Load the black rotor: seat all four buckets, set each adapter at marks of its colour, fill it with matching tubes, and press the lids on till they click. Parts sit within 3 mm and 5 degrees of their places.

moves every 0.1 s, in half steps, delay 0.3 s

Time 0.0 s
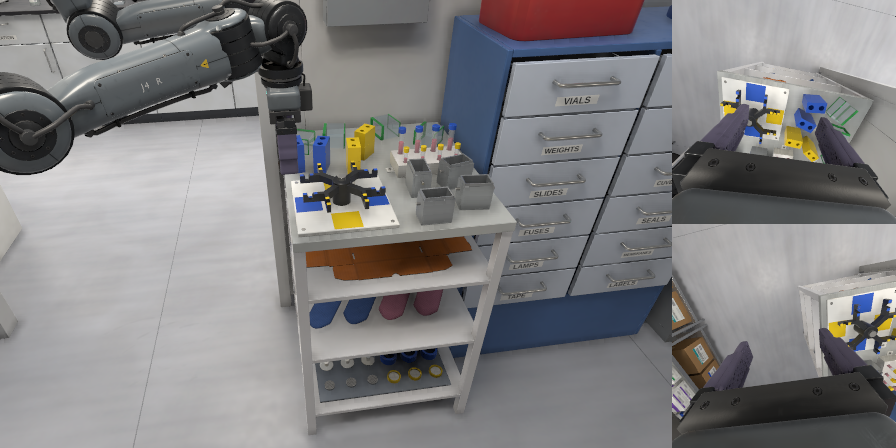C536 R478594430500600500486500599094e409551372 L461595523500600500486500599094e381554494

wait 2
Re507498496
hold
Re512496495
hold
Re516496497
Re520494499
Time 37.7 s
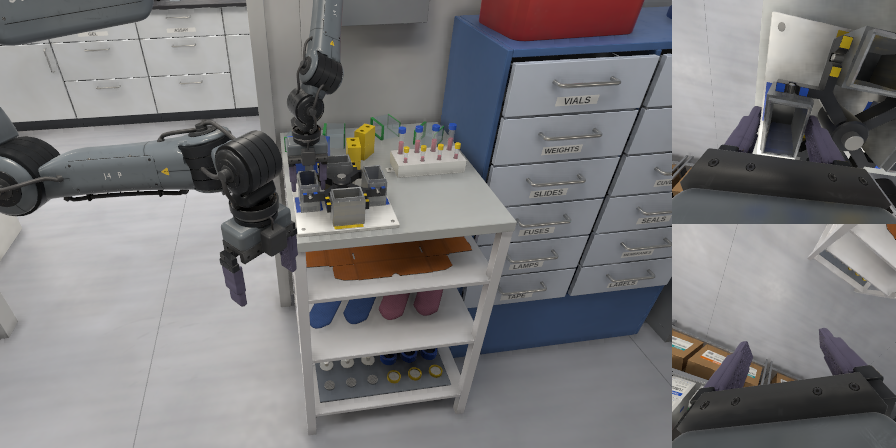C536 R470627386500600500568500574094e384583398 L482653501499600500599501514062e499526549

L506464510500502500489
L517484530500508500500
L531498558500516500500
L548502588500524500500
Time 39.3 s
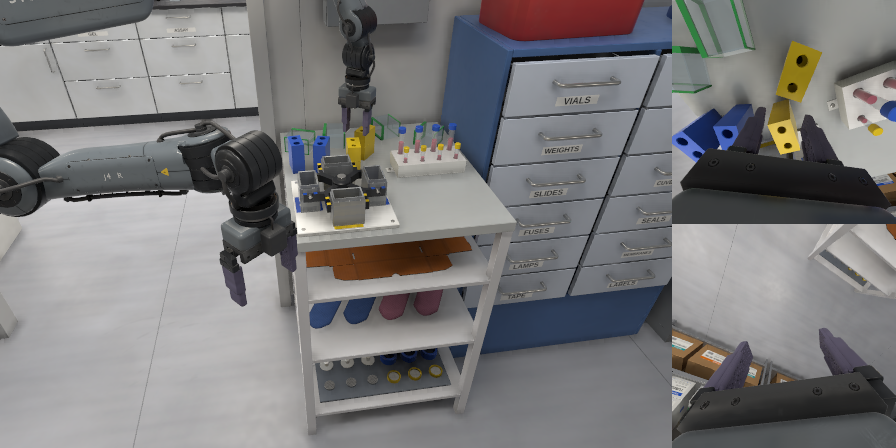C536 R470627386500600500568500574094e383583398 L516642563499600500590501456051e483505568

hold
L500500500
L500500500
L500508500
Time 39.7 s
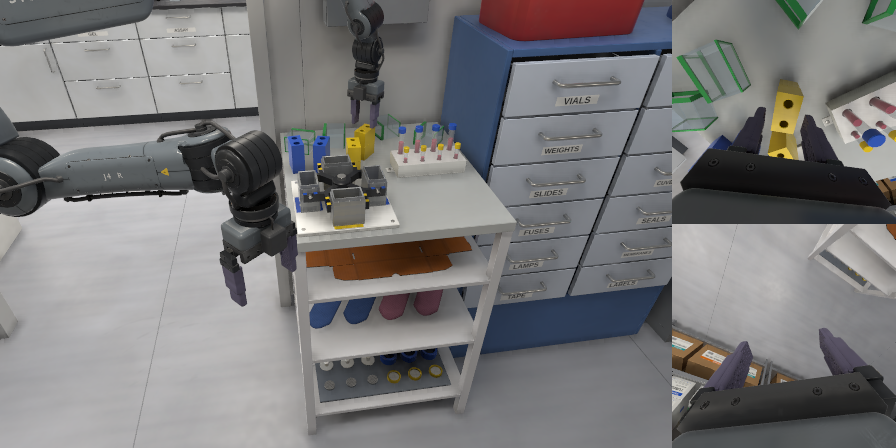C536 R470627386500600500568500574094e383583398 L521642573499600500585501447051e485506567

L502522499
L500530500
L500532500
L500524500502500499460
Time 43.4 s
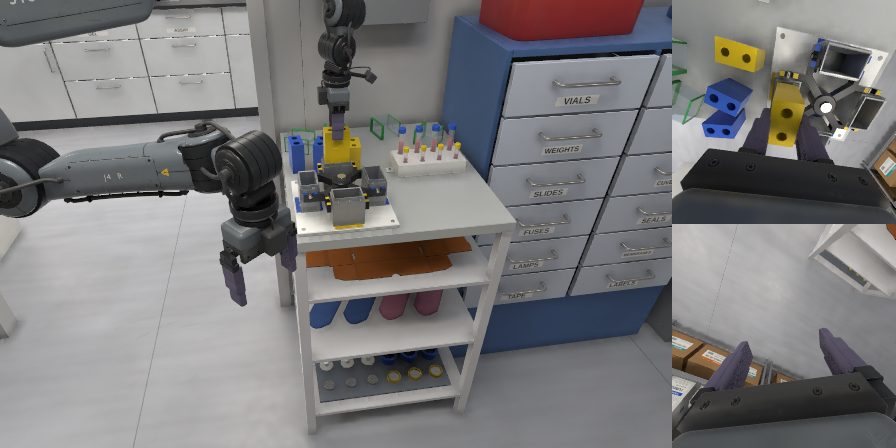C536 R470627386500600500568500574094e384583398 L500628525499600500514501401037e482500568

L500518500
L500534500
L500548500
L500554500
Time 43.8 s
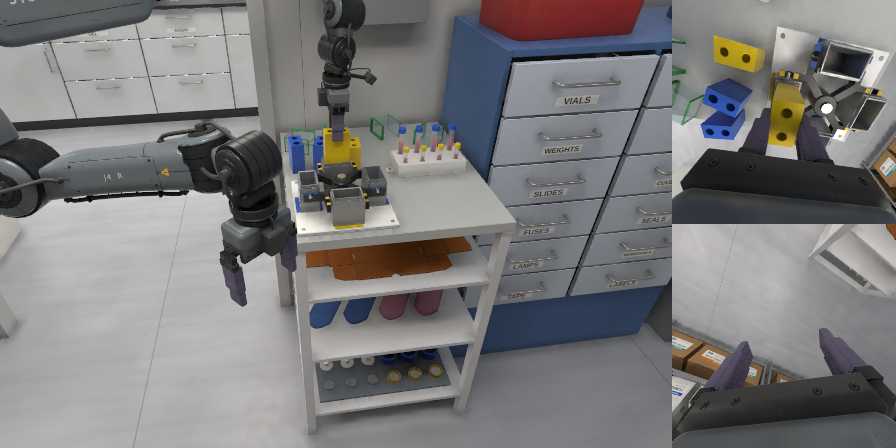C536 R470627386500600500568500574094e384583398 L500630525499600500514501401037e483501568

L500552500500500500512
L500538500
L500522500
L500510500
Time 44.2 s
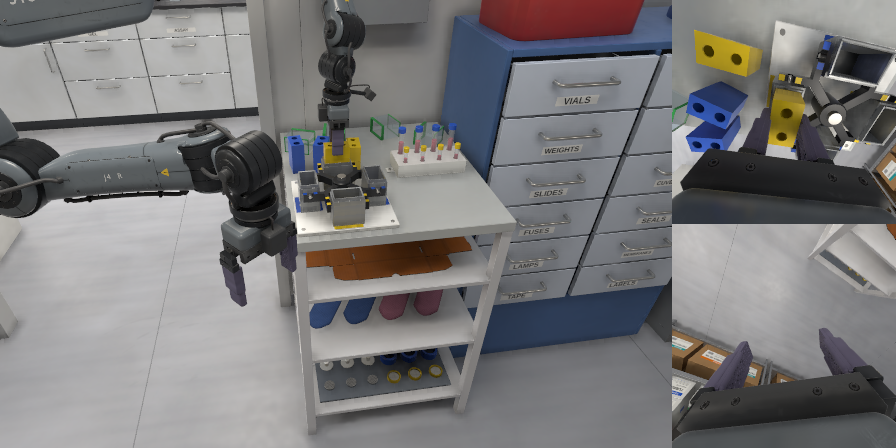C536 R470627386500600500568500574094e384583398 L500641525499600500514501401037e487507565

hold
hold
hold
hold
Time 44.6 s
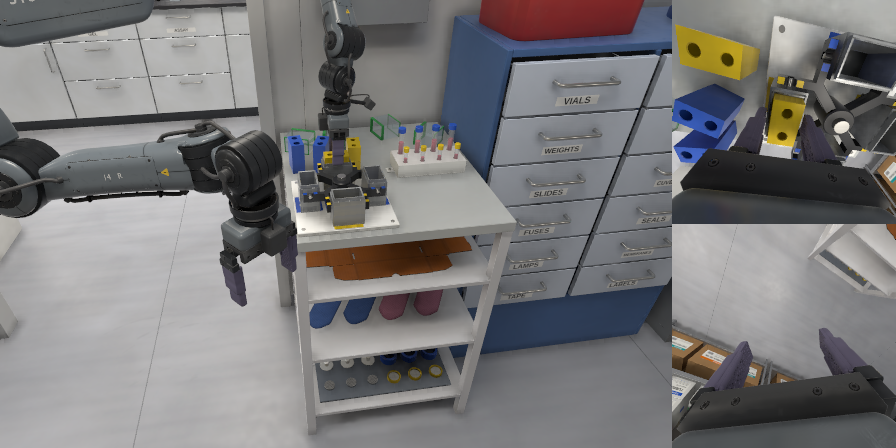C536 R470627386500600500568500574094e384583398 L500645525499600500514501401049e489511562

L500478500
L500454503500500500503
L494438508500510500500
L485432516500524500500
L469452529500542500500
L457480542500560500500e469464519
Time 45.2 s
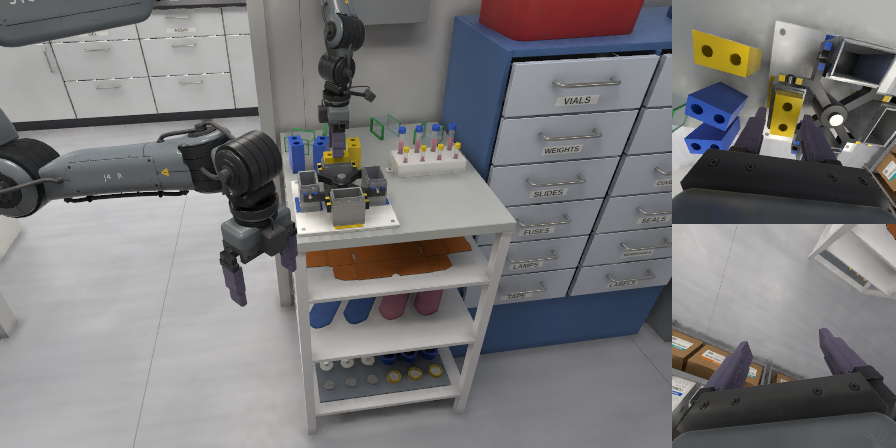C536 R470627386500600500568500574094e384583398 L499638526499600500513501401049e488507564

L451496547498570501500e472470516
L451500547497572500500e478468511
L449500548497572500500e481472506
L451500550500572500500
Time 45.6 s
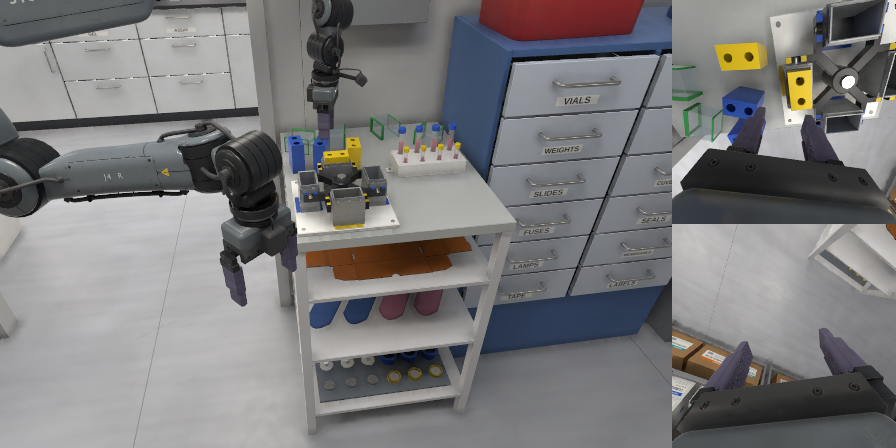C536 R470627386500600500568500574094e384583398 L492630533499600501476501403052e480497569

L451500550500572500500
L449504548498570501500
L454526545498566501500
L460550539500558500500
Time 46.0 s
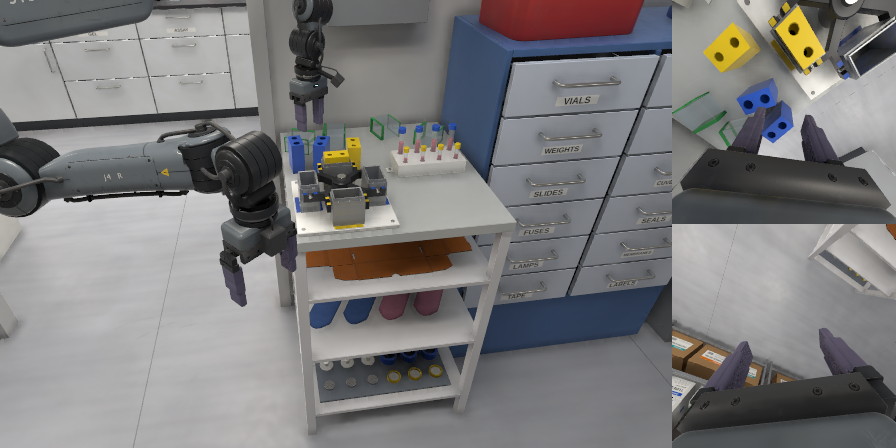C536 R470627386500600500568500574094e383583398 L481630544500600501428500430052e476490571

L474556525500538500500
L488546510500518500500
L495526504
L498508501
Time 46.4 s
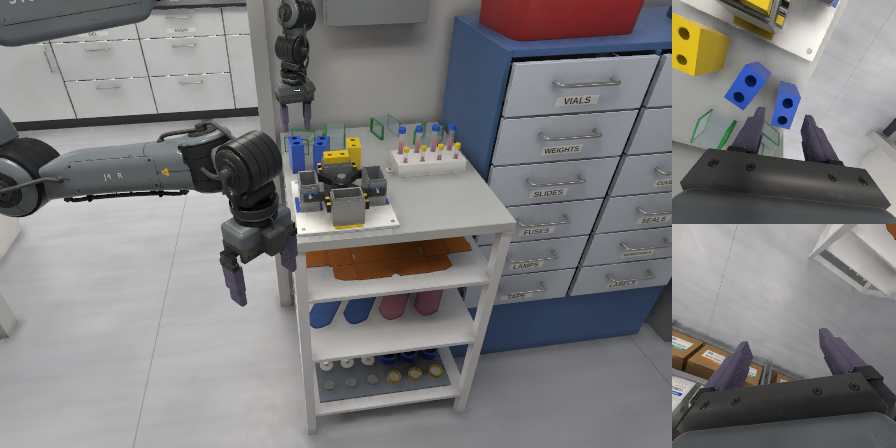C536 R470627386500600500568500574094e383583398 L471637553499600501405499470052e479492570

L500500500500500500500
hold
L500502500
L501514502
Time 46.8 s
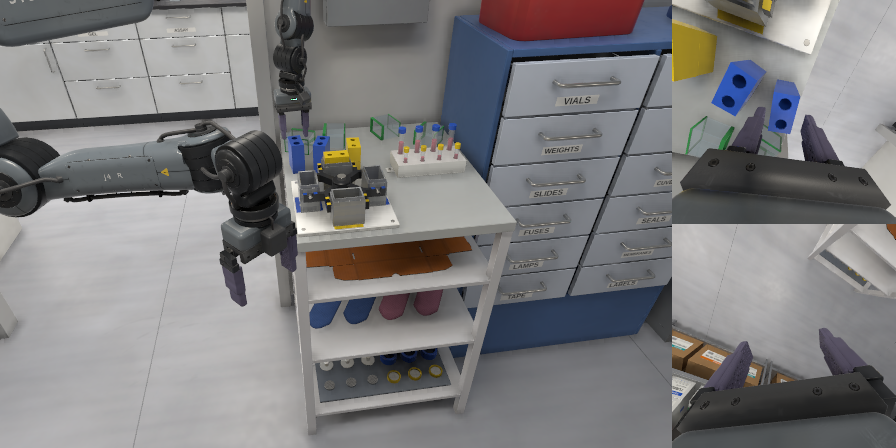C536 R470627386500600500568500574094e384583398 L470642554499600500403500475052e482498568

L501528502
L500534500
L500530500500500500460
L501518502500500500460
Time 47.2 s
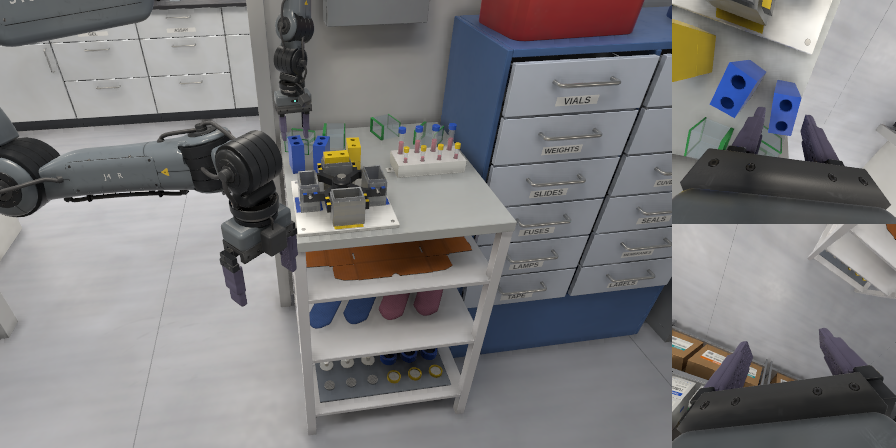C536 R470627386500600500568500574094e383583398 L471644554499600500403499475052e482500568

L500506500500500500460
L500500500
L500498500500500500460
hold
